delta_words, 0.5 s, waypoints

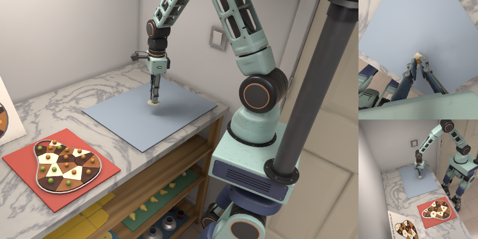R -42 627 1066, -1 100 0, -30 0 96, 12. Base. Camera 719, 5 56 82, 100 -10 0

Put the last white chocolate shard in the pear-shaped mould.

R left 97 up 11 near 68 tipnear 1 cw 39 close 12 B500500500
